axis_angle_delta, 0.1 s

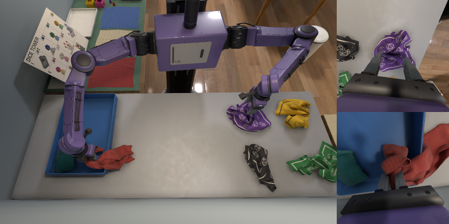R 569 -535 851, 11 -1 -99, 7 100 0, 16. L 391 287 932, 0 0 -100, -99 12 0, 61. Base. Camera 766 -151 1757, -42 2 -91, 8 100 -1

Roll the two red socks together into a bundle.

right position: -0.5 2.3 5.4; rotation: -0.12 0.28 0.95 1.9; gripper: 1.3
left position: 0.0 0.0 0.0
